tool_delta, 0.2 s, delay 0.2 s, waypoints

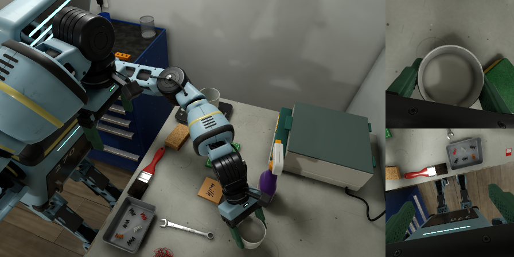R -170 416 390, 0 100 0, -35 0 -94, 110. L 163 727 270, 34 80 -49, -81 -1 -59, 75. Camera 808, 0 74 67, 100 0 0

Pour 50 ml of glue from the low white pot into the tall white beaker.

R500500500 L502499493500500500490
